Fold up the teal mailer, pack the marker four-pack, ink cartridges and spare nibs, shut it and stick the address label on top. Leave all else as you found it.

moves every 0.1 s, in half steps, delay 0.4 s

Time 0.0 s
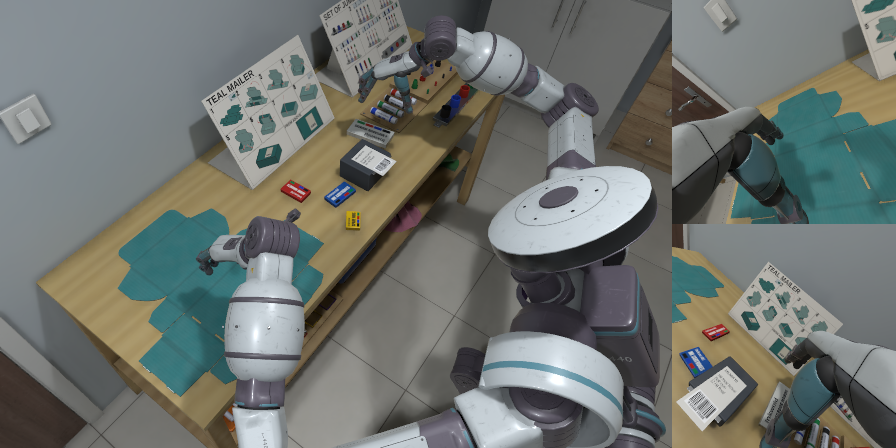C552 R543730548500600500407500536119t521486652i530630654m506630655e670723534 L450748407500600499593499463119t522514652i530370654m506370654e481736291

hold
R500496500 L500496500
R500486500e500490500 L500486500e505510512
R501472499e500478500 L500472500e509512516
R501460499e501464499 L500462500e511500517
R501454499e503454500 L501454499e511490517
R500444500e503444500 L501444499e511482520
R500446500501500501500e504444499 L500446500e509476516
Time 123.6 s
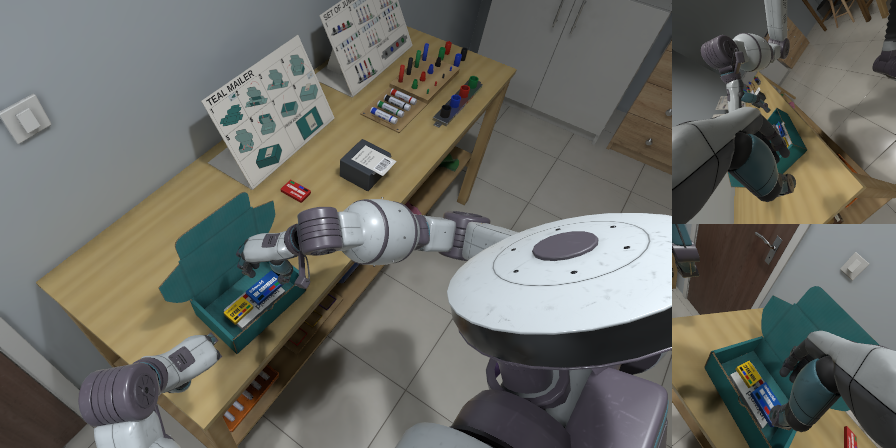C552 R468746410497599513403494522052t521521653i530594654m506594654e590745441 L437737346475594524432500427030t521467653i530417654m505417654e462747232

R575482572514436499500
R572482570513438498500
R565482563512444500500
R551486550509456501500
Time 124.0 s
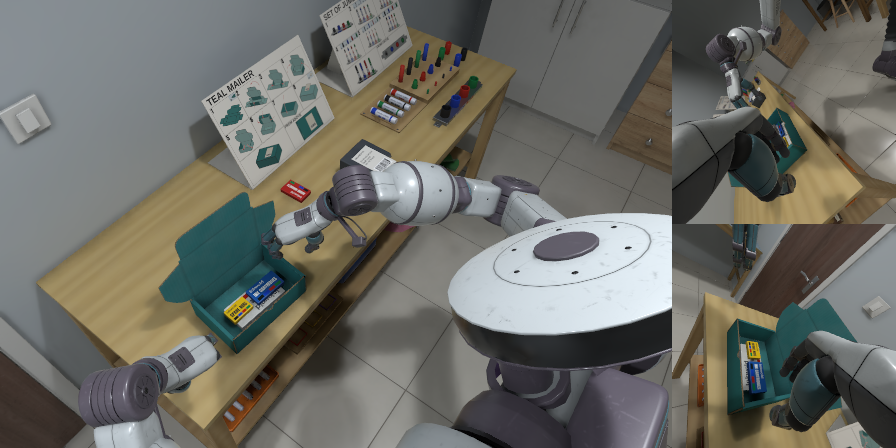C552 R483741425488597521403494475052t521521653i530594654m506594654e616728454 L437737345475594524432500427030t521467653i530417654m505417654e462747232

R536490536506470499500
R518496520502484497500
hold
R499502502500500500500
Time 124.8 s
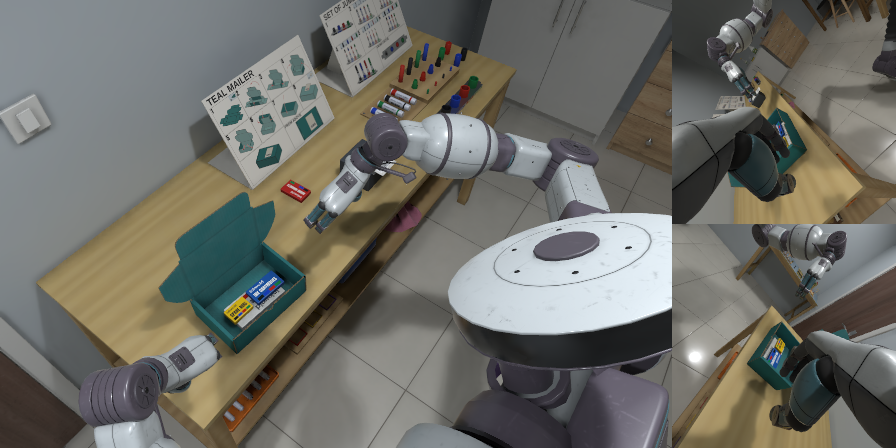C552 R502736444474594522434500425052t521521653i530594654m506594654e640707459 L437737345475594523432500427030t521467653i530417654m505417654e462747232

R500502500
hold
hold
hold
B499502496
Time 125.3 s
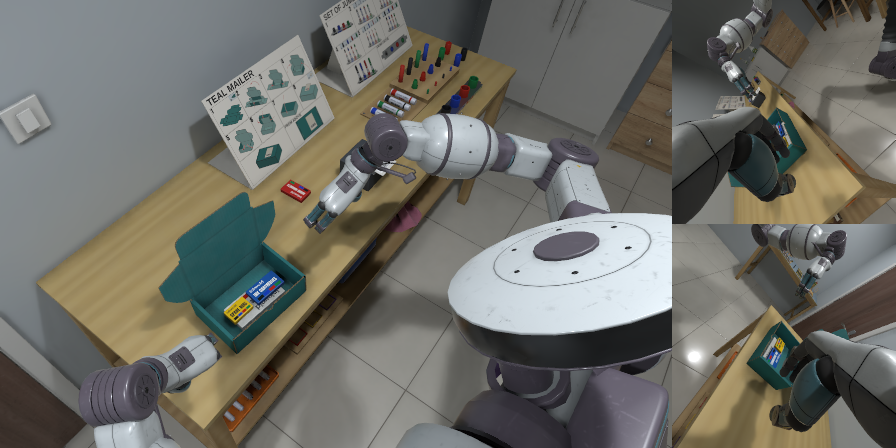C552 R502736444474594523434500425052t521521653i530594654m506594654e640707459 L437737345475594523432500427030t521467653i530417654m505417654e462747232

B496509486
R501500498 B492516474
B490519469
B492516475
hold
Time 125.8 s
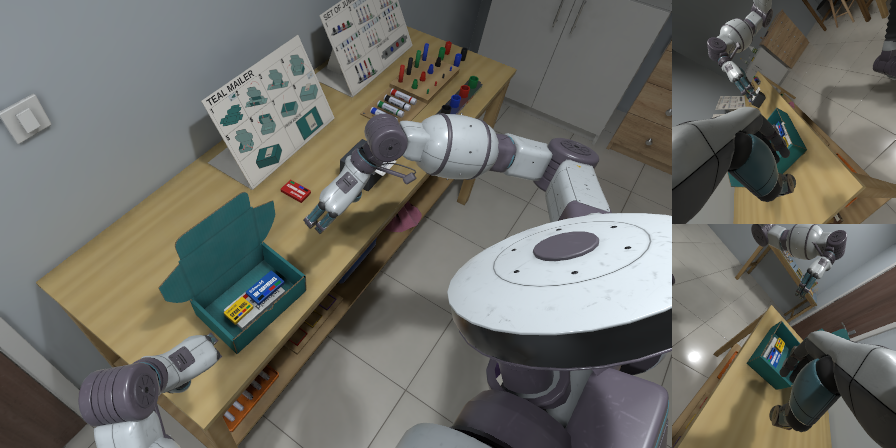C552 R503736444474594523433500426052t521521653i530594654m506594654e642707457 L437737346475594524431500427030t521467653i530417654m505417654e460747232

hold
hold
hold
hold
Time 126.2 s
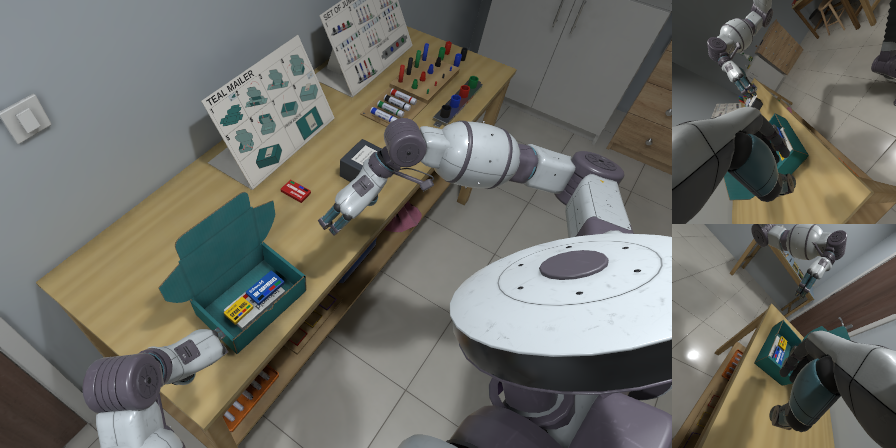C552 R512736442476594525428500431052t521521653i530594654m506594654e651707447 L439737349477594526426500432030t521467653i530417654m505417654e455747234

hold
hold
hold
hold
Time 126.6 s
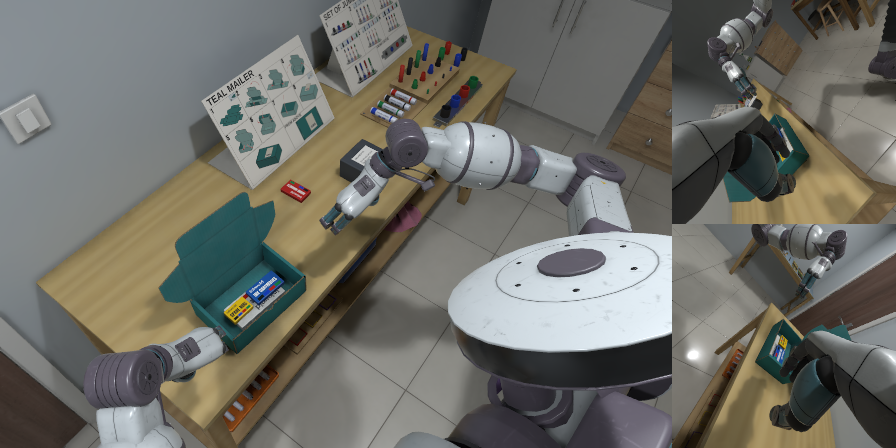C552 R512737443476594524428499431052t521521653i530594654m506594654e651707447 L439737350477594525426500433030t521467653i530417654m505417654e455747234

hold
R498498499500498500500i500501500 L499498502500502500500t500501500i500499500m500499500
R487496503502490496500t500496500i500504500m500504500 L488496514496510503500t500504500i500496500m500496500
R474494507504480493500t500495500i500505500m500505500 L475492532493522505500t500508500i500492500m500493500
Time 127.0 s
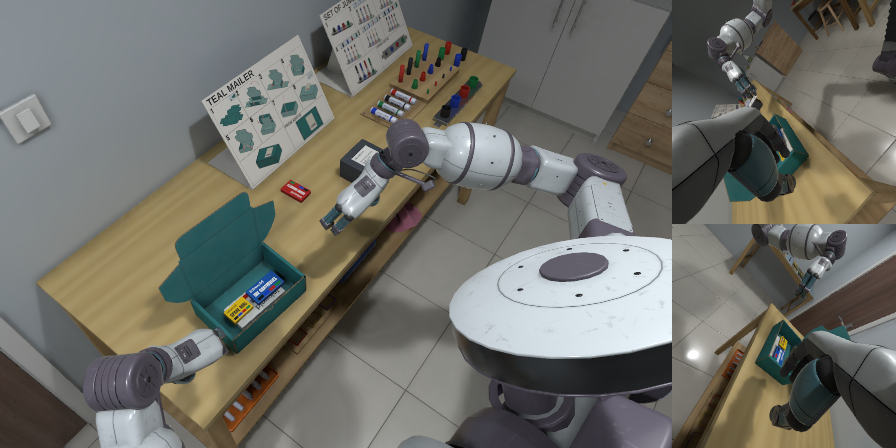C552 R512736442476594525428500431052t521521653i530594654m506594654e651707447 L439737350477594525426500433030t521467653i530417654m505417654e455747234

R455492513505468491500 L459488555487534507500t500510500i500490500m500490500
R444490517506458488500 L449484570485544508500t500511500i500489500m500489500
R436486517507450486500 L443478581482552509500t500509500i500492500m500491500e439440633
R431482517508446484500 L440478584481554511500i500495500
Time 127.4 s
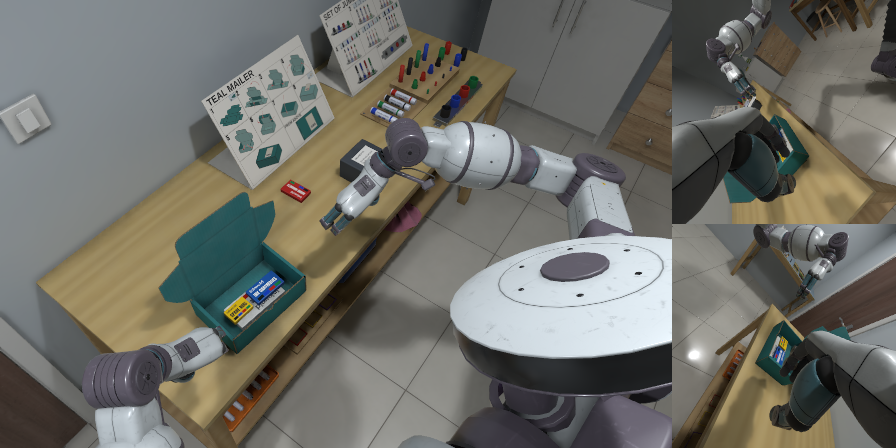C552 R511735442476594524431501427056t521520653i530596654m506596654e646709448 L438736351477594525423498436035t521469653i530415654m505414654e451745239

R430482518508444484500 L442482578483548512500e448416612
R432484519510444485500 L446488567487538509500e448404577
R438488520509454487500 L446496558493522505500e456410547
R441492524508466488500 L446504553498508504500e466422532
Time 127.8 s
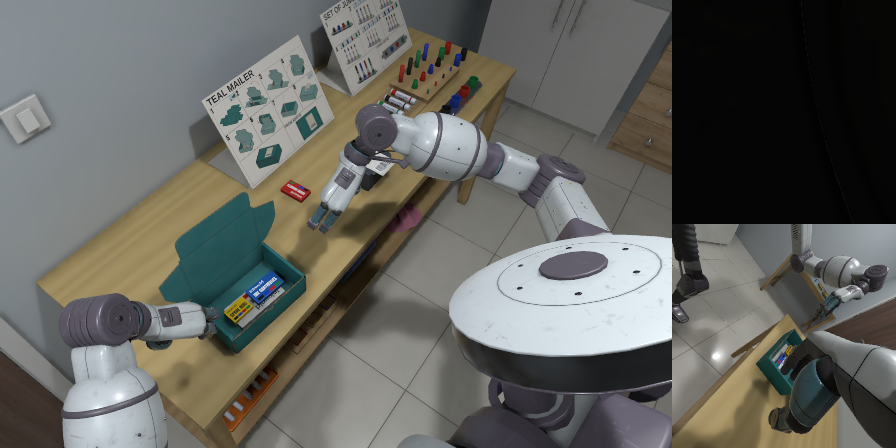C552 R501734445476595522454509412062t521517653i530599654m506599654e628712451 L428733364479595522408489461057t521480653i530403654m505403654e441736257

R444498535505482494500 L452508545e476438521
R445506542504494497500 L464506536e483452516
R454510542 L480504521e490474506
R463508533
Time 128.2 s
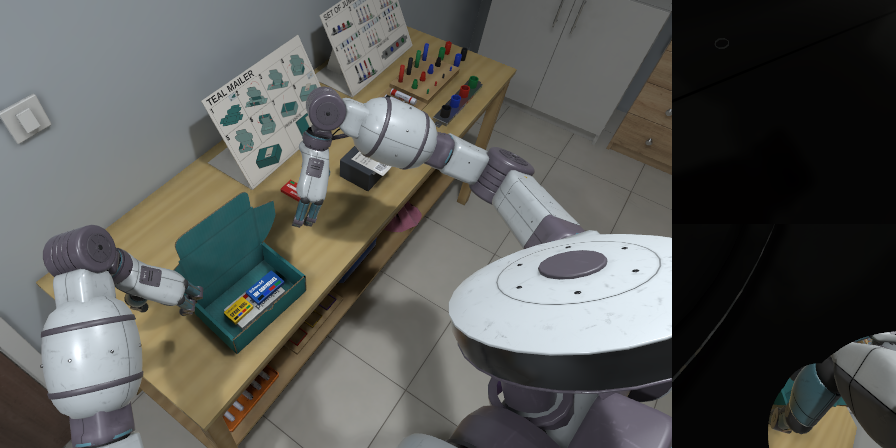C552 R486731448478596518492517402062t521517653i530599654m506599654e600709454 L416731378480596518402482490062t521483653i530401655m505401654e431718276

R479504519
hold
L501500498
R502500501
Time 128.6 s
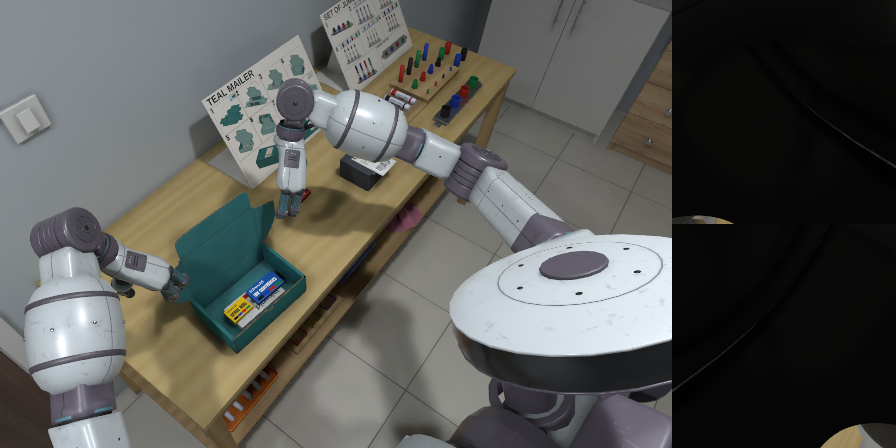C552 R474732457480596518501519402062t521517653i530599654m506599654e583706453 L408732386480596518402481490062t521483653i530401655m505401654e426707280

R499500502500500500500
hold
R493502492 L505502507
R480506478 L520506522500498500500
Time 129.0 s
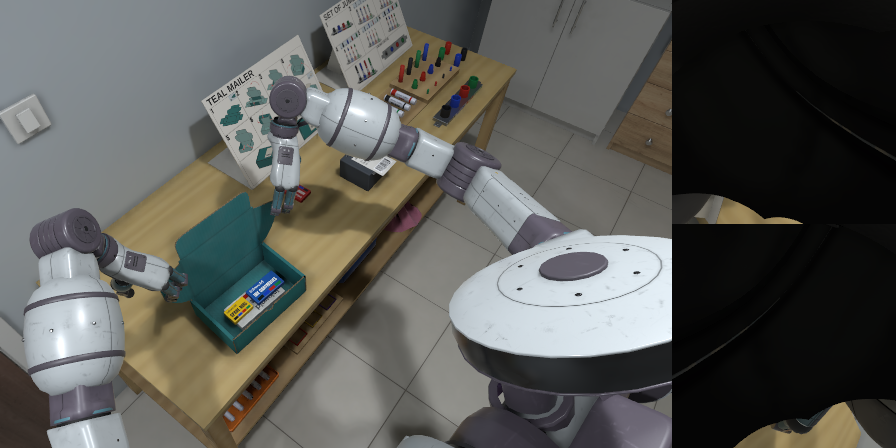C552 R472732458480596519501519402062t521517653i530599654m506599654e582705453 L408732385479596518402481490062t521483653i530401655m505401654e426708279

R463512463497502501500 L535512538501496498500
R453516451497504501500 L544516549501496498500
R450516448499506502500 L547516553501496498500
R454514450 L549514549500496500500
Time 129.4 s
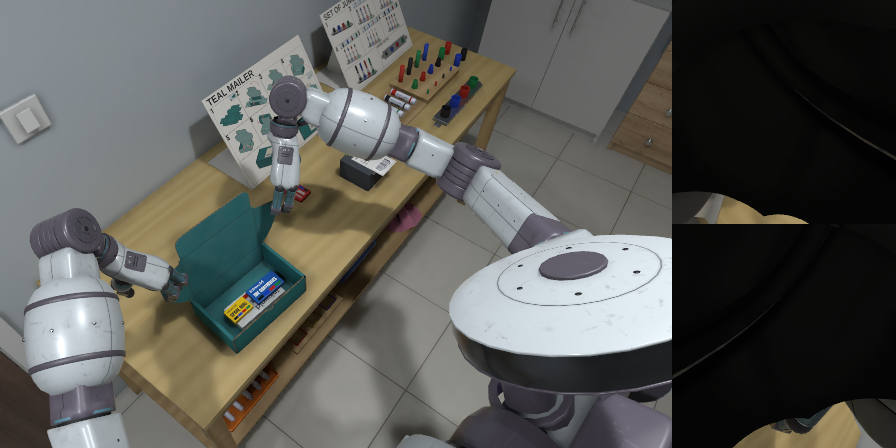C552 R471732457480596519501519402062t521517653i530599654m506599654e580706452 L408732386479596519402481490062t521483653i530401655m505401654e427708281

R466510460499510502500 L537510537503490499500
R484506478496522504500e508512497 L518504518504478496500
R497500492492532507500t500503500i500498500m500497500 L506502501508466493500t500498500i500503500m500503500
R506498496490542511500t501506500i500497500m500499500 L504502493511458492500t500494500m500501500
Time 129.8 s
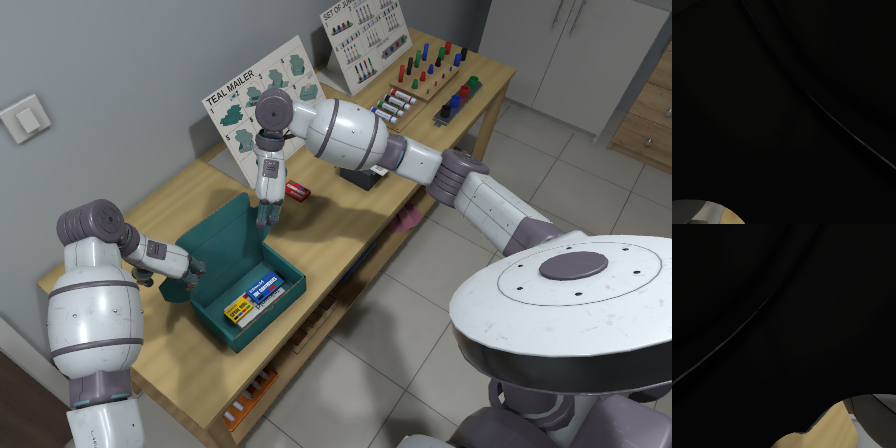C552 R463735448480596518498518402062t521517653i530599654m506599654e575708450 L416735395480596518402482487062t521483653i530401655m505401654e429710286

R512502495492544512500t500502500i500499500 L505502489513456493500t500498500i500501500
R514504494492542512500i500497500m500497500 L506502488513458493500i500503500m500504500e503526441
R513504491494538512500t501499500i500495500 L509504487513462493500i500505500
R512504490494538512500 L509506487512462495500
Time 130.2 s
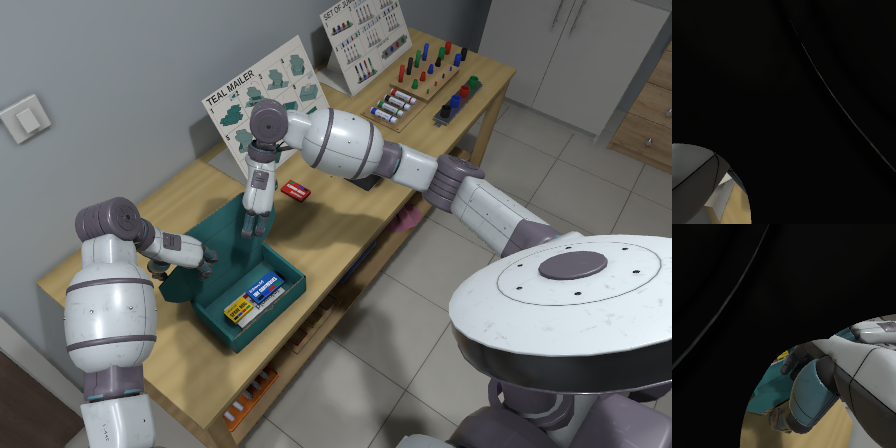C552 R459736443480596518484515402061t521517653i530598654m506598654e575711448 L421737400479596517405485472061t521483653i530402655m505401654e431714287

R512506490492538512500i500495500m499493500 L510506489512460495500i500505500m500508499
R510504489492540512500i500495500m499490500 L511506492513460493500i500505500m500510499
R510506489494540512500i500495500m500488500 L511506492513460493500i500505500m500513499
R506504488494538512500i500495500m500495500 L513504493513462493500i500505500m499505500
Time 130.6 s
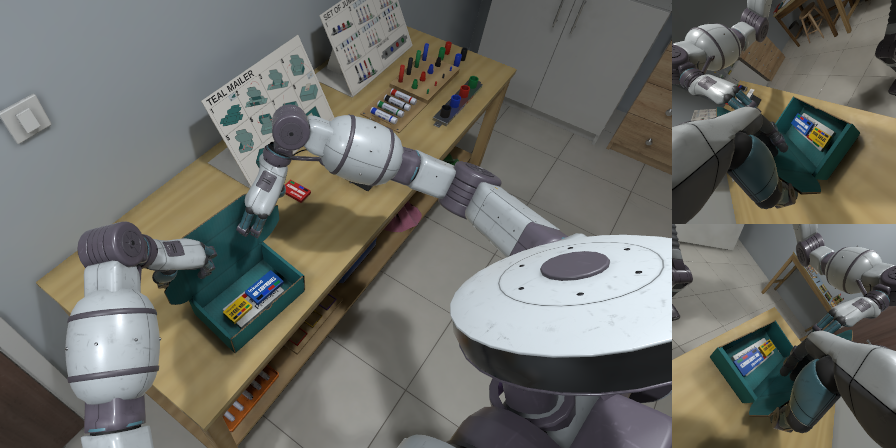C552 R461736441479596519455508411057t519519653i530594654m506598655e586717449 L423737398478596519417492445057t519481653i530406655m506401655e432720276

R506504488493534510500i500495500m500495500 L513504496510466494500i500505500m499505500
R505504487493530510500i500495500m499494500 L513504497509468496500i500505500m499505500
R502504487495524509500i500495500 L512504499508476497500i500505500m500508500
R502504487499514506500i500495500m500494499e517508497 L512504499505486498500i500505500m500505500
